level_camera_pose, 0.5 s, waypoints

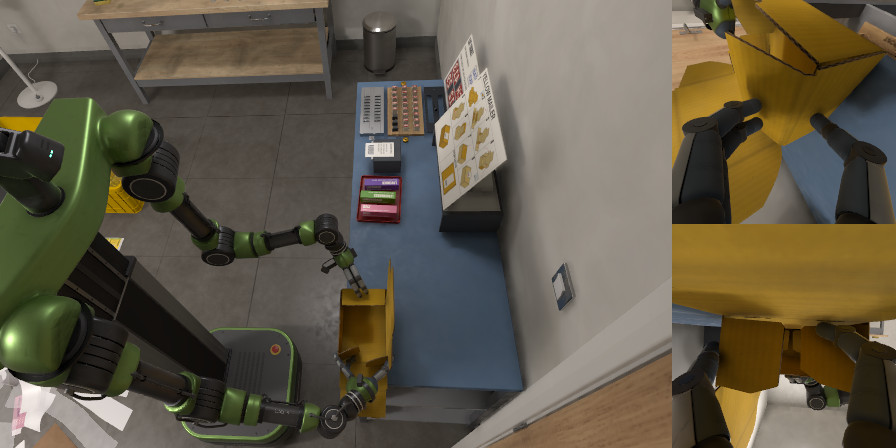R -25 1325 372, 12 44 89, -99 14 7, 126, tips 0 -79 143, 12 42 146, -12 92 137. L -30 1269 573, 44 49 -75, -3 84 54, 53, tips 0 38 146, 12 -32 147, -12 -31 147. Base. Camera 2155, -7 83 55, 100 9 0
R494831343512544589401514507126t500500500i500500500m500500500 L493817393544549425497584554053t500500500i500500500m500500500 B500500500

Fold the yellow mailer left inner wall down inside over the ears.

R493834344513545588401516507114t500506503i500507501m500489507 L491818392542555428503579561048t500496500i500501500m500501500
